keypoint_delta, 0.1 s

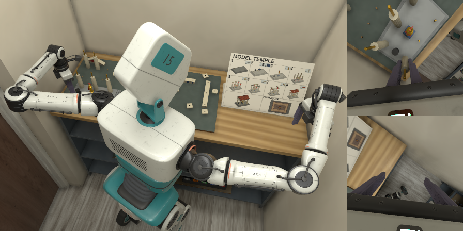R 548 911 606, 9 100 2, 26 0 -97, 128. L -522 1064 979, 0 100 1, 56 1 -83, 22. Base. Camera 2030, 1 79 61, 100 -2 0

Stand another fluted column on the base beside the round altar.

L500505500495500508505500492 B500500500
